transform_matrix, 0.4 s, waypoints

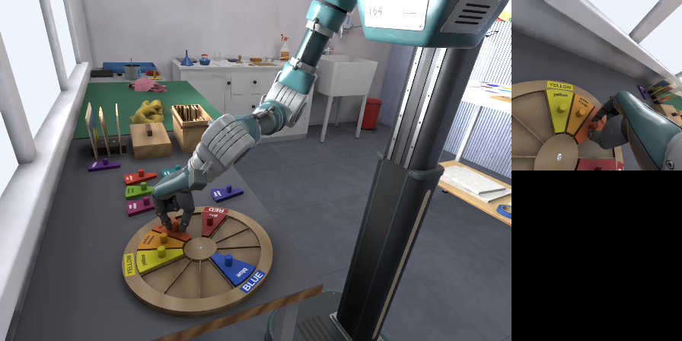R 492 -59 34, 0 -1 -100, 81 -59 1, 5, tips 15 32 125, 16 58 126, 7 45 63, -10 42 56, -22 41 51. Base. Camera 573 451 425, -40 -79 -46, -90 42 6
matrix: 0.587 0.809 0.000 0.492 0.809 -0.587 -0.014 -0.059 -0.012 0.008 -1.000 0.034; gripper: 0.005; thumb: 0.015 0.032 0.125; index: 0.016 0.058 0.126; middle: 0.007 0.045 0.063; ring: -0.010 0.042 0.056; little: -0.022 0.041 0.051
base: 0.000 0.000 0.000

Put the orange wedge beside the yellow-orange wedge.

matrix: 0.587 0.809 -0.002 0.492 0.809 -0.587 -0.014 -0.059 -0.013 0.006 -1.000 0.033; gripper: 0.014; thumb: 0.015 0.028 0.125; index: 0.015 0.068 0.125; middle: 0.007 0.044 0.067; ring: -0.010 0.042 0.060; little: -0.021 0.040 0.054
